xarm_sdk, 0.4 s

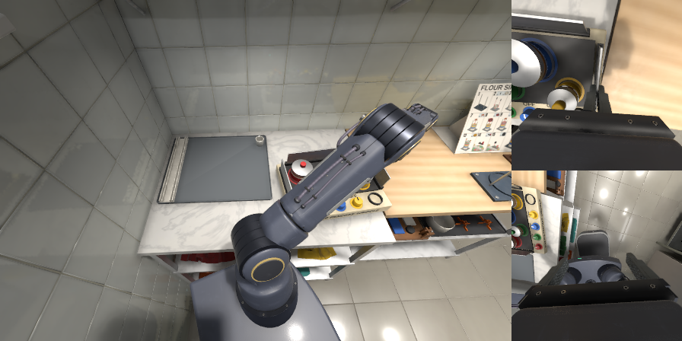R 369 -79 464, 0 0 -100, 0 -100 0, 110. L 619 358 118, 2 8 -100, 97 -22 0, 3. Base. Head 68 52. Camera 1 71 718, 23 57 -79, 93 -37 0
right.set_servo_cartesian([368.7, -79.2, 463.5, 179.9, 0.1, 0.0])
right.set_gripper_position(850)
left.set_servo_cartesian([619.2, 358.5, 117.8, 179.9, -4.5, 77.1])
left.set_gripper_position(26)
base.move(0.0, 0.0, 0.0)
head.move(68.0, 52.1)

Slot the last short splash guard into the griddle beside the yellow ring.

right.set_servo_cartesian([368.9, -79.2, 463.4, 180.0, 0.1, 0.0])
left.set_servo_cartesian([620.0, 361.5, 107.5, 180.0, -1.0, 77.1])
left.set_gripper_position(3)
head.move(67.8, 52.0)
